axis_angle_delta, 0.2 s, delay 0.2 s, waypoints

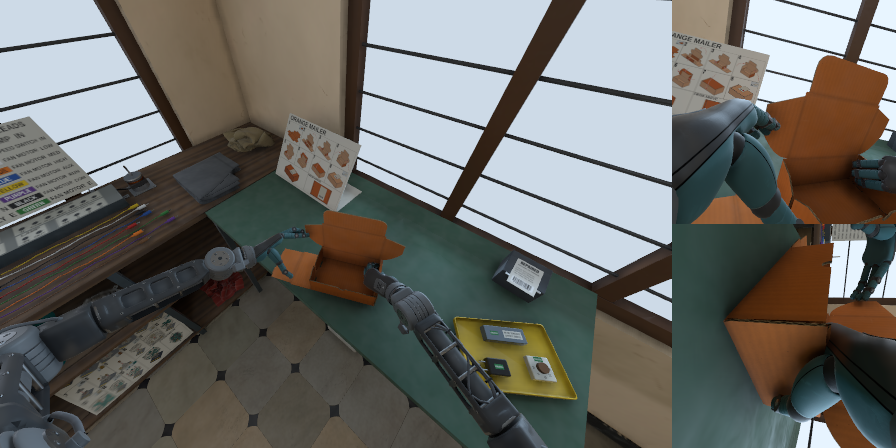R 620 73 30, 77 10 -63, -12 99 1, 6, tips 14 34 124, 21 55 124, 4 56 124, -13 56 121. L 518 311 125, 30 -75 -59, -94 -16 -29, 96, tips 15 23 117, 21 -115 120, 4 -117 119, -13 -118 115. Base. Camera 229 35 726, 58 29 -76, 45 -89 0

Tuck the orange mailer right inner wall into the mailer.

right position: -0.1 -0.2 -0.7; rotation: 0.09 -0.99 0.05 1.0; gripper: 0.0; thumb: 0.1 1.0 -0.4; index: 0.0 -0.2 0.0; middle: 0.0 -0.1 0.0; ring: 0.0 -0.3 0.0
left position: -0.5 1.9 0.5; rotation: 0.70 0.07 -0.71 9.8; thumb: 0.0 0.0 0.0; index: 0.0 -0.4 -0.3; middle: 0.0 0.0 0.0; ring: 0.0 0.0 0.0
base: 0.0 0.0 0.0
